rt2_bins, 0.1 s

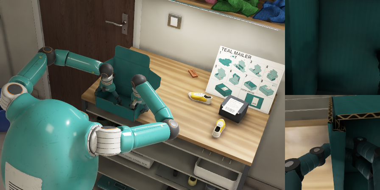R 518 -142 910, 20 1 -98, -1 100 1, 8, tips 0 -7 144, 12 17 144, -12 17 145. L 530 62 903, 23 8 -97, 2 -100 -8, 126, tips 0 76 145, 12 -74 147, -12 -74 146. Base. Camera -825 -768 2261, 70 32 -64, 46 -89 6

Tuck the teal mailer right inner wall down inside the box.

0 128 128 128 128 128 128 228 128 127 128 128 129 129 128 129 129 128 128 128 128 128 128 16 128 128 128 128 128 128 128 128 128 128 128 128
